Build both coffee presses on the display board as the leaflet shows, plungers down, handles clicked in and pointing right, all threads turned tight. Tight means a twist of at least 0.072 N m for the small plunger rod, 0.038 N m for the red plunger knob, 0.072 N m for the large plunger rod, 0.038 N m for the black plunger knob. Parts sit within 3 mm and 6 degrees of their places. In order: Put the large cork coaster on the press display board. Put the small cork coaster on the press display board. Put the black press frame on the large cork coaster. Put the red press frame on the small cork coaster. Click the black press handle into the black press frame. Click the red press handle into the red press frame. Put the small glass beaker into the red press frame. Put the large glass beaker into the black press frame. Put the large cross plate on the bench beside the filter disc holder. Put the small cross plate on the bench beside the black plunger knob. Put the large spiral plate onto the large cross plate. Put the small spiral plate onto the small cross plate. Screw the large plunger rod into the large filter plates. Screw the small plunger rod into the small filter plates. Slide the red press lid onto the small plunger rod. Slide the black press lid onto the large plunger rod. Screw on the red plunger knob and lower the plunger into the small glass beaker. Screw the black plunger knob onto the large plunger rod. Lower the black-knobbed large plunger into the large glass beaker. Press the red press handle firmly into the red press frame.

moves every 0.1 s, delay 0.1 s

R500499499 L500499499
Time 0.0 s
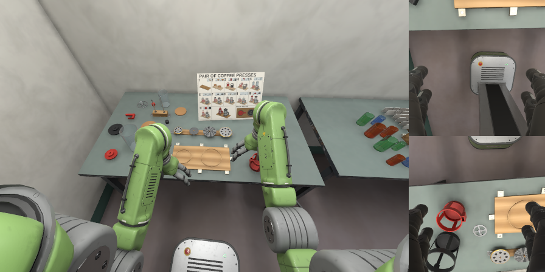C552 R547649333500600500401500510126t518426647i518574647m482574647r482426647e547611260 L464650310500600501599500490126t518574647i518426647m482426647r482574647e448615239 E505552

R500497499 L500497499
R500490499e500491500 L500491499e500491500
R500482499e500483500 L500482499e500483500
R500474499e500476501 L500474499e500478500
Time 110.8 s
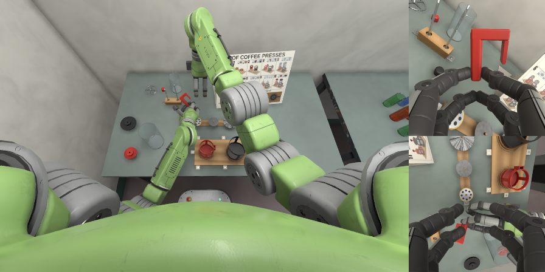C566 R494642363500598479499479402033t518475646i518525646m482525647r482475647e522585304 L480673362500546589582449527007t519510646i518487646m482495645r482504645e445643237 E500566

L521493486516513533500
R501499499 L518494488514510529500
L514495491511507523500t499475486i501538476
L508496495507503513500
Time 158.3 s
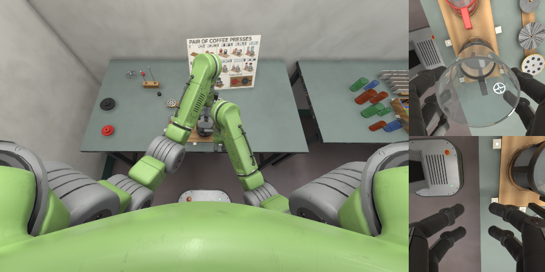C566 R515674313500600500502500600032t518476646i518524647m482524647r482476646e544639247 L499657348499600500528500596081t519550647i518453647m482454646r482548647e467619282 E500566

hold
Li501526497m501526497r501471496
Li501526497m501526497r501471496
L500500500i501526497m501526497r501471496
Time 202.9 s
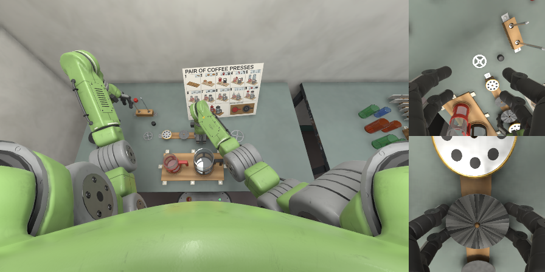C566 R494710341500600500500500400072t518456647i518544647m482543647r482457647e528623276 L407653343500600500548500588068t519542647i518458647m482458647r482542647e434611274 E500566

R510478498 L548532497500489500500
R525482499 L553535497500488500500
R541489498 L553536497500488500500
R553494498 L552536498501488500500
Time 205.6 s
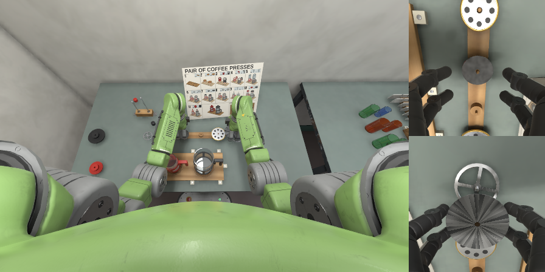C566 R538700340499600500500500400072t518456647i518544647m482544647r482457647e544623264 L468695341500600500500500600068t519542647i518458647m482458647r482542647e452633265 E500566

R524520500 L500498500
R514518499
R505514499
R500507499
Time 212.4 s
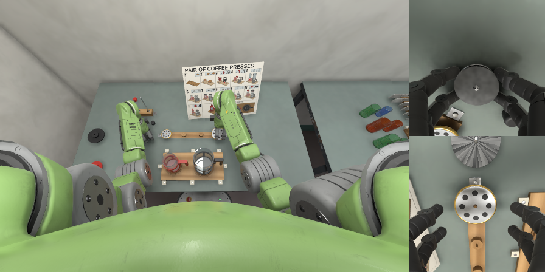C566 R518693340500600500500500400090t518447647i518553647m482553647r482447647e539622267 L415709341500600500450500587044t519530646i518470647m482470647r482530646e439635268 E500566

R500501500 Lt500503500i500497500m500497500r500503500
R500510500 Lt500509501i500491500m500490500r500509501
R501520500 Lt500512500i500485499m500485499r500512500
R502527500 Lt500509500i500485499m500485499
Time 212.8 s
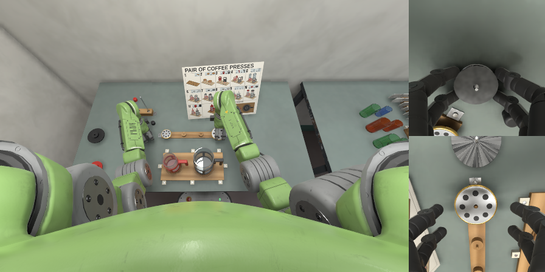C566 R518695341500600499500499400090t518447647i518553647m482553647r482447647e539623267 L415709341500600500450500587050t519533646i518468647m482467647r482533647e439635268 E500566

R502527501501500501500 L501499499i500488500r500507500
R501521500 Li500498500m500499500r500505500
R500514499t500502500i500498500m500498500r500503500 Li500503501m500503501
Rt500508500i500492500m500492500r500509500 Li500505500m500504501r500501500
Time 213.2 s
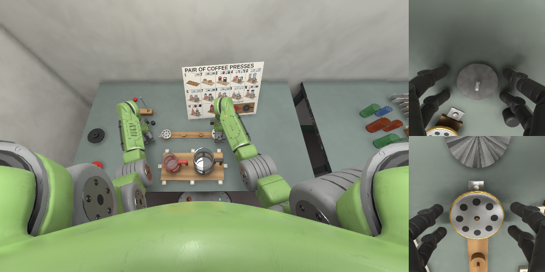C566 R518705341500600499500499400090t518447647i518553647m482553647r482447647e539626269 L415709341500600500450500587073t519542646i518453646m482454646r482542647e439635268 E500566

Rt500511500i500488500m500489500r500512500 Lr500499500
Rt500509500i500488500m500489500r500512500
Rt500506500i500495500m500495500r500505500
Rt500496500
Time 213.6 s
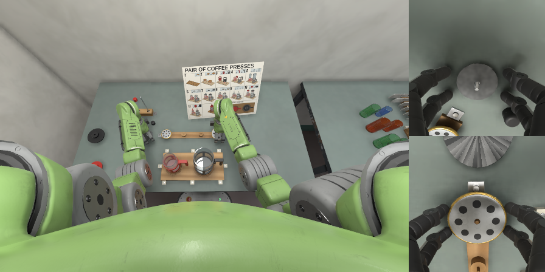C566 R518707341500600500500500400073t518456647i518545647m482545647r482456647e539626269 L415709341500600500450500587068t519542646i518458646m482457647r482543647e439635268 E500566

Rt501500500i500490499m500491499r500509499
Rt500505500i500485499m500486499r500515499
L500497499
Rr500516499 L500491499
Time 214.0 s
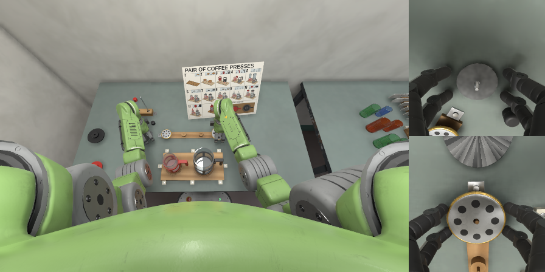C566 R518707341500600500500500400073t519454647i518543647m482543647r482456647e539626269 L415709341500600500450500587068t519542646i518458646m482458647r482542647e439635268 E500566

L503483499500501500500t500497500i500503500m500503500r500497500
L514477499500506500500i500505500m500504500r500495500
L527475499500514500500t500493499i500510499m500510499r500490499
L545476499500524500500t500498500i500502500m500502500r500498500
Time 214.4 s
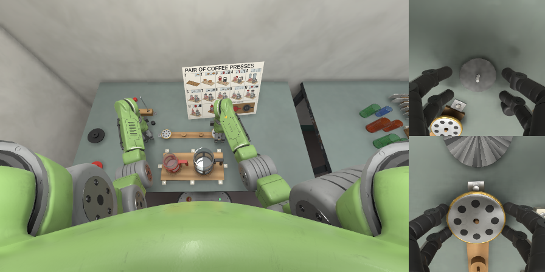C566 R518707341500600500500500400072t518455647i518543647m482543647r482456647e539626269 L417704341500600501453499588064t519540646i518460646m482460647r482540647e440635267 E500566

L558478499500530500500t500501500i500498500m500499500r500502500
L557482498499529499500i500496501
L545486498499523499500m500498500
L525492499500513499500
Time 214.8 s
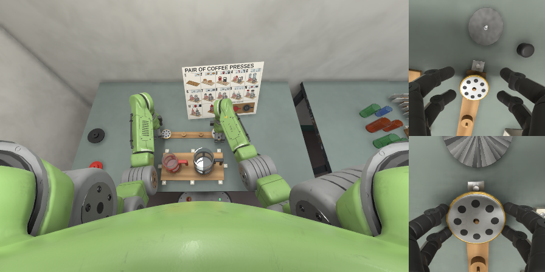C566 R518707341500600500500500400072t518455647i518543647m482543647r482456647e539626269 L437695340500600501488499599061t519539646i518462646m482462647r482538646e445634263 E500566

hold
hold
hold
L500500499500500500500
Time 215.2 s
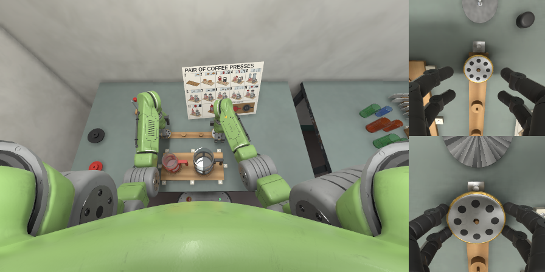C566 R518707341500600500500500400072t518455647i518543647m482543647r482456647e539626269 L443693340500600501500499600062t519539646i518461647m482461647r482539646e447634263 E500566

hold
hold
L500500499
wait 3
R501494499
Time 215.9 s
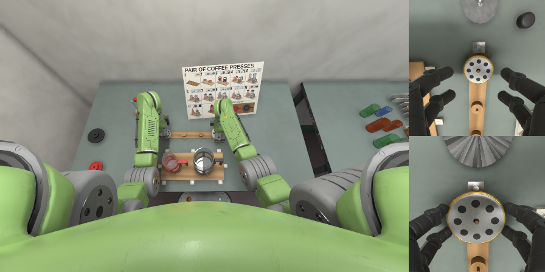C566 R518707341500600500500500400072t518455647i518543647m482543647r482456647e539626269 L443693340501600500500500600062t519539646i518461647m482461647r482539646e447634263 E500566

R501487499
R503480499
R508477499
R523480498e507491495 Le500501501
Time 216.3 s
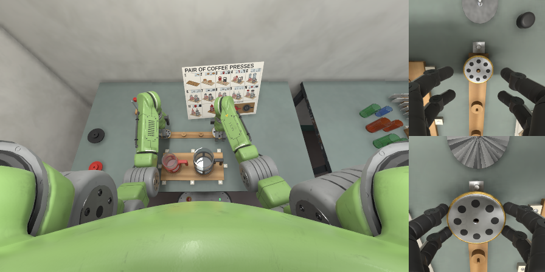C566 R519701341499600500500500400072t518455647i518543647m482543647r482456647e539625268 L443693340500600500500500600062t519539646i518461647m482461647r482539646e447634263 E500566

R537484497500500499500
R539489497
R532492497
R518496498
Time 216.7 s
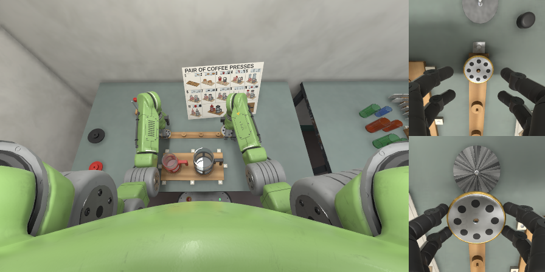C566 R532695340500600501500501400072t518455647i518543647m482543647r482456647e543623264 L443694340501600500500500600062t519539646i518461647m482461647r482539646e447635263 E500566

R507499499
hold
hold
R507505499
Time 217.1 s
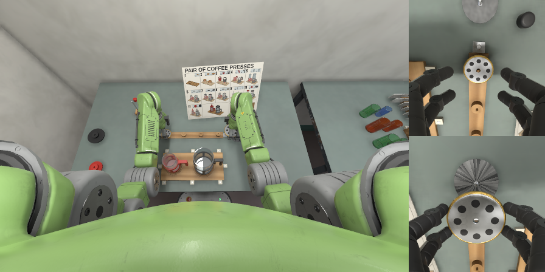C566 R535695340500600500500500400072t518455647i518543647m482543647r482456647e544623264 L443694340500600500500500600062t519539646i518461647m482461647r482539646e447635263 E500566

R516512499500501500500
R522517499
R523518499
R518517499500500500500
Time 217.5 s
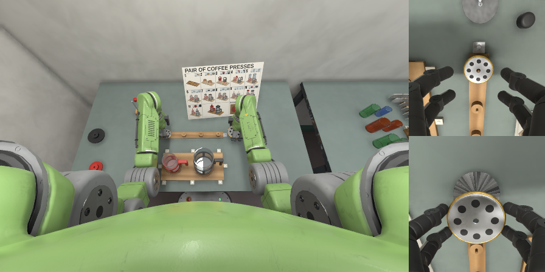C566 R542700340500600500499500400072t518455647i518543647m482543647r482456647e545624264 L443694340500600500500500600062t519539646i518461647m482461647r482539646e447635263 E500566

R511514499
R505508499
hold
hold
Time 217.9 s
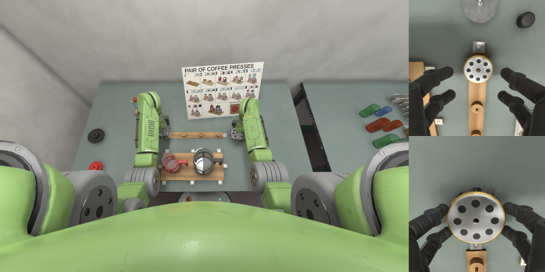C566 R546705340500600500499500400072t518455647i518543647m482543647r482456647e546625265 L443694340500600500500500600062t519539646i518461647m482461647r482539646e447635263 E500566

hold
R500500499
R500501498
R500504498
R500506499500500501500
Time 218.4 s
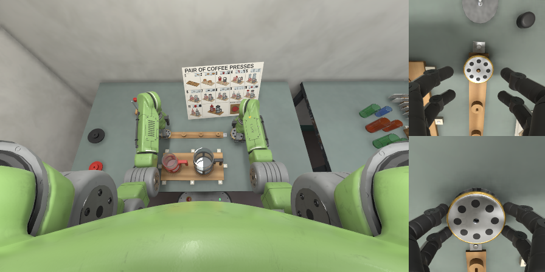C566 R546706340500600500499500400072t518455647i518543647m482543647r482456647e546626265 L443694340500600500500500600062t519539646i518461647m482461647r482539646e447635263 E500566

hold
hold
hold
R500504499 L500509500
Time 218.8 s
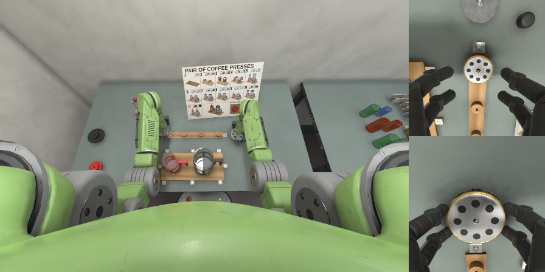C566 R546707340499600500499500400072t518455647i518543647m482543647r482456647e546626265 L443694340500600500500500600062t519539646i518461647m482461647r482539646e447635263 E500566

R500508499t500504499i500490499m500491499r500512499 L500520501
R500507499t500501500i500497500m500497500r500504500 L500527501
Rt500499500i500501500m500501500r500499500 L501527501500500500500
Rt500499500i500501500m500501500r500499500 L501521500
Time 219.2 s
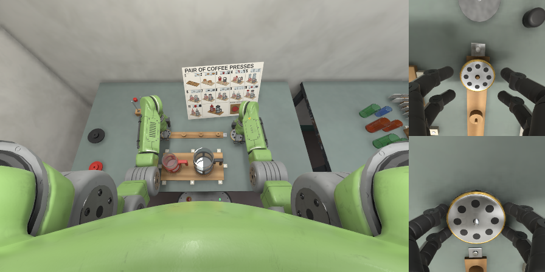C566 R546710340499600500499500400074t518454647i518544647m482543647r482455647e546627266 L443702341500600500500500600062t519539646i518461647m482461647r482539646e447636264 E500566

Rt500498500i500502500m500502500r500499500 L500513499t500497500i500503500m500503500r500497500
Rt500498500i500502500m500502500r500498500 L499505499t500492500i500508500m500508500r500492500
Rt500495500i500507500m500507500r500494500 Lt500488500i500512500m500512500r500488500
Ri500507500m500508500r500494500 Lt500488500i500512500m500512500r500488500
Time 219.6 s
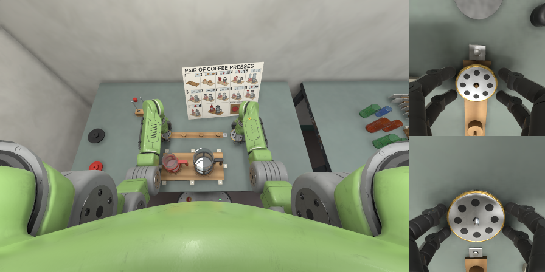C566 R546710340499600500499500400078t518452647i518546647m482546647r482453647e546627265 L443707341500600500500500600052t519534646i518465647m482466647r482535646e447636264 E500566

Rm500506500 Lt500498499i500504499m500504499r500497499
Lt500496499i500508498m500508498r500494499
R500499499 Lt500492498i500513496m500513496r500489497
Li500512497m500512497r500488497
